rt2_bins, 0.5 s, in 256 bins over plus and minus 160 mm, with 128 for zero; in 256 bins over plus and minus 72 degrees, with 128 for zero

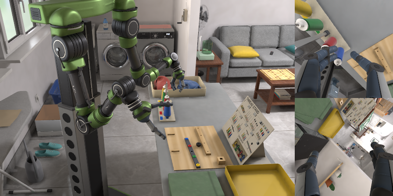R 540 -168 1293, 62 61 -50, -20 73 65, 126, tips 0 -75 146, 12 74 147, -12 74 147. L 225 663 1031, -3 0 -100, 99 -17 -3, 32, tips 0 25 146, 12 -24 146, -12 -24 146. Base. Camera 1007 -1124 1932, -45 77 -45, 87 50 0

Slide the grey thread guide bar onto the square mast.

0 128 128 128 128 128 128 0 128 128 128 128 128 128 128 128 128 151 86 118 128 128 99 190 128 128 128 128 128 128 128 128 128 128 128 128
